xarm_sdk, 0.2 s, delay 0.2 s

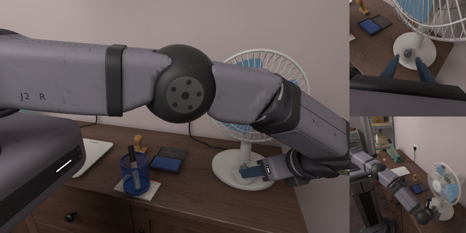R 475 407 74, -40 61 -69, 84 55 0, 56. Camera 397 -106 452, -27 88 -40, 96 29 -1
arm.set_servo_cartesian([474.7, 407.3, 74.0, 179.6, -46.7, 123.6])
arm.set_gripper_position(375)

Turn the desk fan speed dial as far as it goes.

arm.set_servo_cartesian([465.7, 421.0, 67.4, 179.2, -46.8, 123.9])
arm.set_gripper_position(308)
